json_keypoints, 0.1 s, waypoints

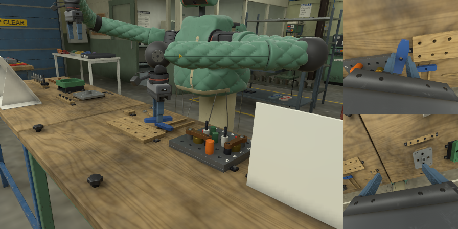R 736 -229 363, 0 0 -100, 0 -100 0, 110. L 723 444 109, 1 0 -100, -32 -95 0, 28. Base. Camera 1212 1095 382, -61 -73 -31, -77 64 1
{"right": {"points": [736.2, -228.5, 482.6, 736.1, -163.7, 362.5, 736.1, -293.7, 362.7]}, "left": {"points": [721.1, 443.9, 229.0, 715.3, 421.0, 109.0, 730.4, 466.3, 109.1]}, "base": [0.0, 0.0, 0.000]}

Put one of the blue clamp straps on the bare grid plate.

{"right": {"points": [736.6, -228.7, 482.3, 736.5, -163.8, 362.2, 736.5, -293.8, 362.4]}, "left": {"points": [641.4, 505.5, 251.7, 641.3, 494.9, 131.7, 643.3, 515.2, 131.7]}, "base": [0.0, -0.2, 0.000]}
